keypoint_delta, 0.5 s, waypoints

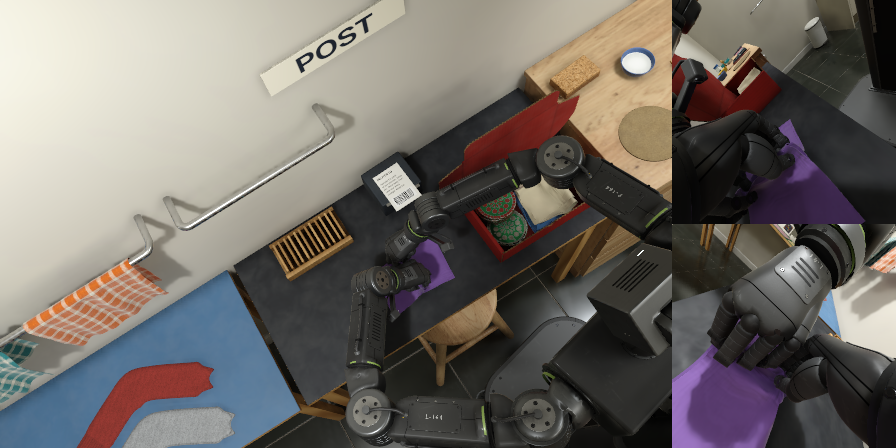R -114 1462 441, -2 100 -1, -88 -2 -47, 0, tips 14 39 101, 18 51 105, 3 49 105, -11 45 102, -24 47 92. L -80 1462 373, 2 100 1, -88 2 -47, 0, tips 13 -36 102, 18 -49 106, 4 -49 104, -10 -45 103, -23 -45 92. Base. Camera 1502, -18 92 35, 98 19 0

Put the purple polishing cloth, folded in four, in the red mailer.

R504445495504500501496500497t502516491i499485494m500493497r500500500l500500500 L504445493504500503496501499t502480490i498515494m500506498r500502500l500500500
